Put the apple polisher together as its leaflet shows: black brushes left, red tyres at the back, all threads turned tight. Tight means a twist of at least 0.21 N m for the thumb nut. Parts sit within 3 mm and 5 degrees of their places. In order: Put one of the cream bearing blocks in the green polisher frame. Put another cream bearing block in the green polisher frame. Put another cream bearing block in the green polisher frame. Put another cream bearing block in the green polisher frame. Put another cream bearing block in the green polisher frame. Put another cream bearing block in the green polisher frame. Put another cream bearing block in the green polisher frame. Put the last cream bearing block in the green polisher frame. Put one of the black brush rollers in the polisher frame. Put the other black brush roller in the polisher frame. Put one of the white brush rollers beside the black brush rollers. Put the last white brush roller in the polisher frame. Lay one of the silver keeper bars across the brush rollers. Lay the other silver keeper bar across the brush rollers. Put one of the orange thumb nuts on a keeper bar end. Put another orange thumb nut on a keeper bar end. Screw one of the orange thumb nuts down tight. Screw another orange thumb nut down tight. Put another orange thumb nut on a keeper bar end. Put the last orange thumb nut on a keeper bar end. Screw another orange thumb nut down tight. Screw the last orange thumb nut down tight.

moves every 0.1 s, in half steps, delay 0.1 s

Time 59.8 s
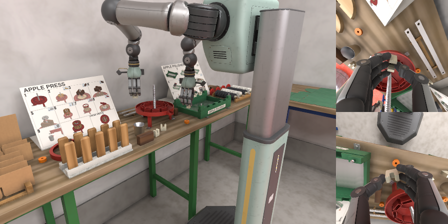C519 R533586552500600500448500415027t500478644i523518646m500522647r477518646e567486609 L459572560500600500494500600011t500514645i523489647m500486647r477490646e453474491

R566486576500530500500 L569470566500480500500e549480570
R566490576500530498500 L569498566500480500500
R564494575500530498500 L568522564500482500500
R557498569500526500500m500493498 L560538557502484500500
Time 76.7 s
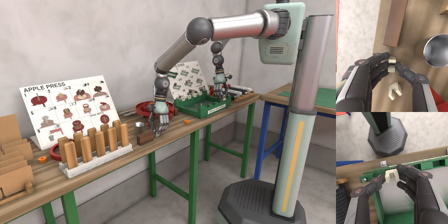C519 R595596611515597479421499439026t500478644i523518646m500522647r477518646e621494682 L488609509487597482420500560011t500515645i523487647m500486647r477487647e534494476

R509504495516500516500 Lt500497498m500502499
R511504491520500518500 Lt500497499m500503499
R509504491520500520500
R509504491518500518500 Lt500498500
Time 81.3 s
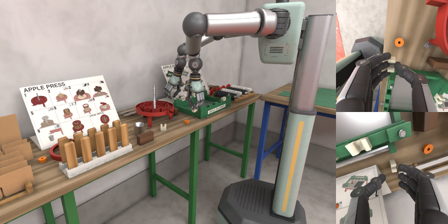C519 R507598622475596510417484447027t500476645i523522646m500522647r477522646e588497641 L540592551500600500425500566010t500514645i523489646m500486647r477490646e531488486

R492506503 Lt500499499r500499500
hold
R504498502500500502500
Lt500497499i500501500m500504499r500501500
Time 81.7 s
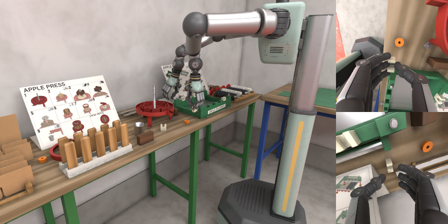C519 R506599623474596510417483447027t500476645i523522646m500522647r477522646e588498639 L540592551500600500425500566010t500514645i523488646m500486647r477490646e531488486

Lt500495499m500505499r500502500
Li500502499m500505498
hold
Lt500497499i500501500
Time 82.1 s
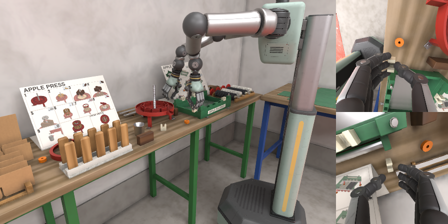C519 R505599623474596510417483447027t500476645i523522646m500522647r477522646e588498640 L540592551500600500425500566009t500513645i523489646m500487647r477491646e531488486

R504500500 Lt500498499i500499500m500504499r500499500
R502506498505498494500 Lt500499499m500503499
R500514498509496487500 Li500499500
R498520496510496483500
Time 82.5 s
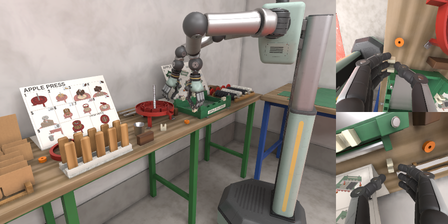C519 R505601623478597513417489445027t500476645i523522646m500522647r477522646e586500633 L540592551500600500425500566009t500513645i523489646m500486647r477491646e531488486

R502528498510496483500e483540381 Lt500499500
R504526496509498487500t500503500i500498500m500497500r500498500e493550377 Lt500497499i500501500m500505498
R502518496507498495500t500507500i500494500m500495500r500494500e503550402 Lr500501500
R502514498t500505500i500491500m500495500r500491500e508542441
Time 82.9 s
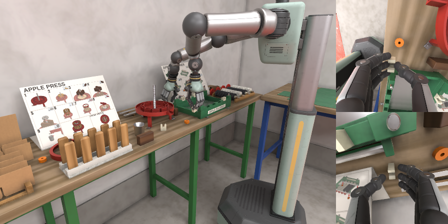C519 R505607622487598518418500443025t500478645i523521646m500520647r477521646e584506615 L540592551500600500425500566009t500513645i523489646m500487647r477491646e531488486

R506510503t500505500i500495500m500495500r500495500e507526471 Lm500504499
R508508503t500505500i500495500m500495500r500495500e503512490
Rt500503500i500499500m500498500r500499500 Lt500498499r500499500
Rt500504499i500498500m500498500r500498500
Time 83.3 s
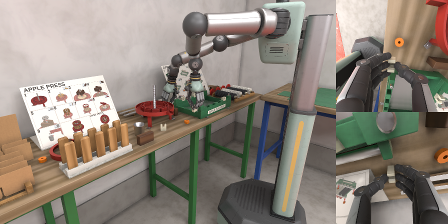C519 R504609622487597519418500443012t500484645i523514646m500514647r477514647e585512608 L540592551500600500425500566009t500513645i523489646m500487647r477491646e531488486

Rt500506498i500497499m500497499r500497499 Lt500498500m500503499
R508496501t500504498
Rt500502499m500498499 Lm500504499
Ri500499500r500499500 Li500499500m500503499
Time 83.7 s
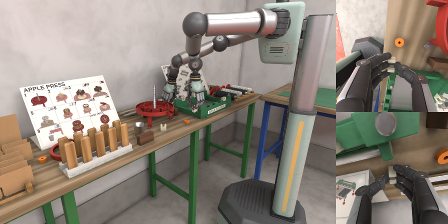C519 R504609622487597519418500443010t500487644i523512646m500514647r477512646e585512608 L540592551500600500425500566009t500514645i523490646m500487647r477491646e531488486

Rt500501500 Lt500498499
Lt500499499
Lm500502499
hold
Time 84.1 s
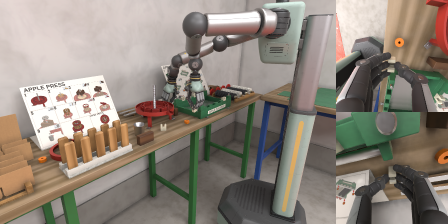C519 R504609622487597519418500443010t500486644i523511646m500514646r477511646e585512608 L540592551500600500425500566009t500514645i523489646m500487647r477491646e531488486

Lt500498499m500503499
Lt500497499i500501500m500504499
Lt500496499r500501500
Rm500497499
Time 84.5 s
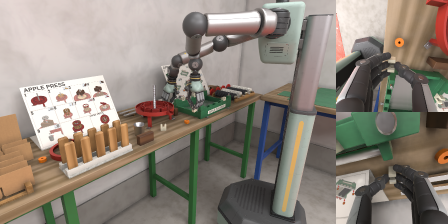C519 R504609622487597519418500443010t500486644i523511646m500514646r477511646e585512608 L540592551500600500425500566009t500513645i523489646m500487647r477491646e531488486

hold
Rt500502499 Lt500498499
Lm500503499r500499500
Lt500499500i500499500
R512496503 L506496503
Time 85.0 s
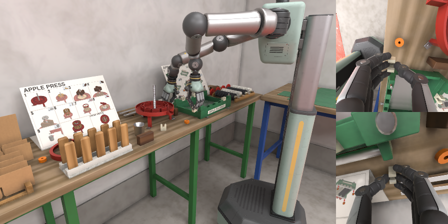C519 R504609622487597519418500443010t500486644i523511646m500514646r477511646e585512608 L540592551500600500425500566009t500513645i523489646m500487647r477491646e531488486

R516488504500496500500 L509490507500500502500t500499500
R523478509498490498500t500502499e495472564 L516484516499502506500m500502499
R531464511496480496500r500499500e505464601 L525476525497502508500
R536456516494474495500i500499500e514460612 L529472529497502508500
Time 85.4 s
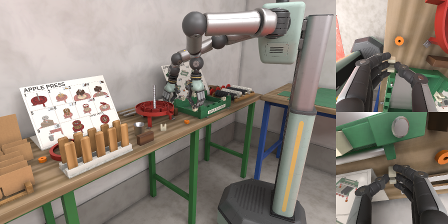C519 R506608622487597518420500440010t500486644i523511646m500514646r477511646e584507616 L541591552498600500425499567009t500514645i523488646m500487647r477490646e531487488

R546450519494466495500t500503499e522454611 L534468536497502510500e493466566
R566450523493452493500m500496499e532446612 L544468543497502512500e501450589
R579450529491444489500 L553474548495502513500e506448615
R593454534492440485500 L560488557494502515500e516460634
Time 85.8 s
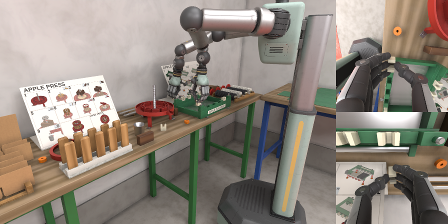C519 R515598627486598511439500421009t500487644i523511646m500514646r477510646e589496643 L548584560491600498427495568010t500514645i523488646m500486647r477490646e530480502

R597458537492442483500 L560504561496504518500e529472644
R593462536494458483500 L553520554496504516500e534498628
R583466531494474485500 L544528543497502514500e538506613
R562476519495486487500 L531522528499502510500e534500580
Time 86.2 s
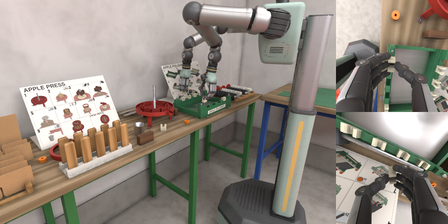C519 R534588635494600502474501404009t500487644i523511646m500514647r477510646e599486662 L560585572479598494429489570010t500514645i523488646m500486647r477490646e535475531

R541486510 L519514514e523494547
R520494504501500494500 L506506505500500502500
L500500498
hold
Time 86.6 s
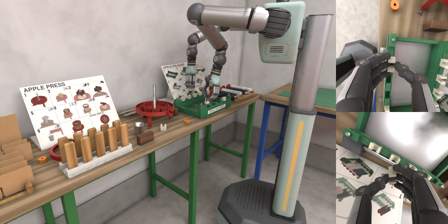C519 R544585639499600500480500402009t500487644i523511646m500514647r477510646e604482668 L564589577474596493430486570010t500514645i523488646m500486647r477490646e540474544

hold
hold
hold
hold
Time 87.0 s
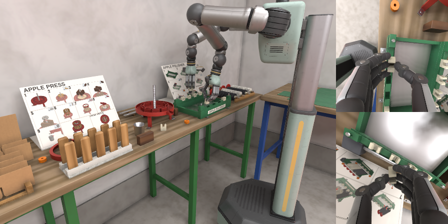C519 R544585638500600500479500402009t500487644i523511646m500514647r477510646e604482668 L564589577475596493430486570010t500514645i523488646m500486647r477490646e540474544

hold
R501496494 L500500496
hold
L500500496
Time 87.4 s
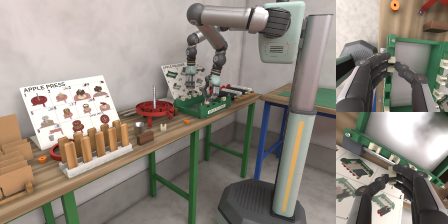C519 R544585638500600500479500402009t500487644i523511646m500514647r477510646e604482668 L564589577475596493430486570010t500514645i523488646m500486647r477490646e540474544

hold
hold
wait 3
L504504498508500503500
L508510497513500505500
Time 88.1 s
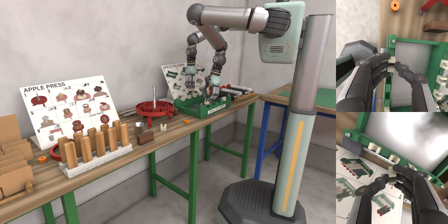C519 R544585638500600500479500402009t500487644i523511646m500514647r477510646e604482668 L564589577474596494430486570010t500514645i523488646m500486647r477490646e540475543

L511512495515500508500
L508512497515500508500
L508512497510500505500
L506510497506500505500
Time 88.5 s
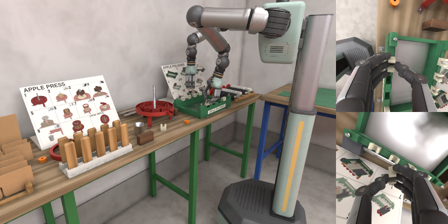C519 R544585638500600500479500402009t500487644i523511646m500514647r477510646e604482668 L565592577470595503431476568010t500514645i523488646m500486647r477490646e540477544

L502508498
L502506498
L502504496498500498500
L502504496496500496500
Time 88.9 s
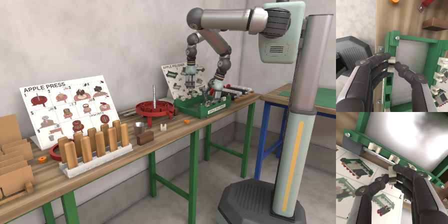C519 R544585638500600500479500402009t500487644i523511646m500514647r477510646e604482668 L566594576468595506432473568010t500514645i523488646m500486647r477490646e540479545

L500504500489500491500
L496504504484500484500
Rm500495499 L491504507480500482500
L491506507480500482500
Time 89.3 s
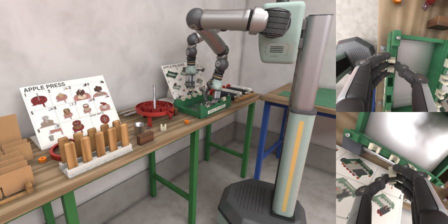C519 R544585638500600500479500402009t500487644i523511646m500514647r477510646e604482668 L566595577475597499430483569009t500514645i523488646m500487647r477490646e539480543

Rm500495498 L493506505484500484500
Ri500499500r500499500 L496504504487500487500
R502498498 L498502502493500491500
hold
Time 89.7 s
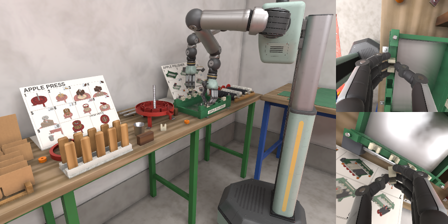C519 R544585638500600500479500402009t500487644i523510646m500513647r477510646e604482668 L564596578487598486429501571010t500514645i523488646m500487647r477491646e539480542

Lm500503499
L500502498500500502500
Lt500498499
Lt500499499m500502499
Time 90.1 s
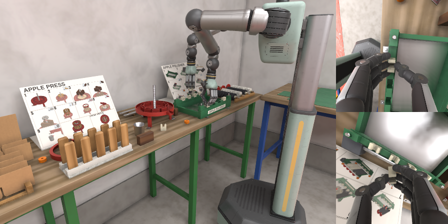C519 R544585638500600500479500402009t500487644i523510646m500513646r477510646e604482668 L564596578489598485429503571009t500514645i523488646m500487647r477491646e539481542

L500500498t500499500m500501500
Lt500501500m500499500
L500498500i500499500r500499500
Lt500501500i500498500m500499500r500498500
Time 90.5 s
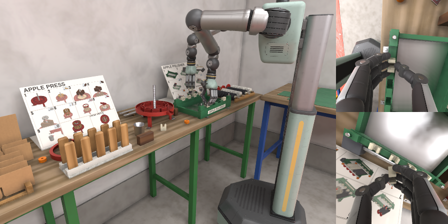C519 R544585638500600500479500402009t500487644i523510646m500513646r477510646e604482668 L564596578489598485429503571010t500514645i523488646m500486647r477491645e539481542

L500498498t500502500i500498500m500498500r500498500
L500494496
L498490496500496500500t500505500i500495500m500495500r500495500
L497486494500490502500t500508500i500492500m500493500r500490501
